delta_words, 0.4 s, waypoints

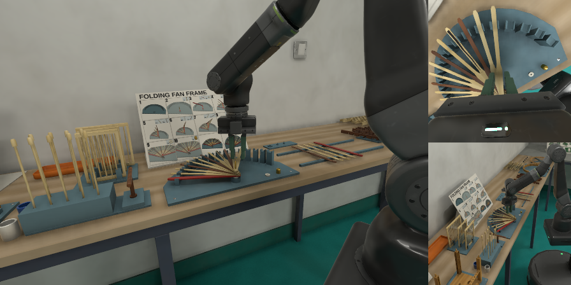R 63 210 594, 0 100 1, 98 0 -21, 21. Base. Camera 266, -2 27 96, 100 6 0

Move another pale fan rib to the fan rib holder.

R down 8 tipaway 0 B500499500
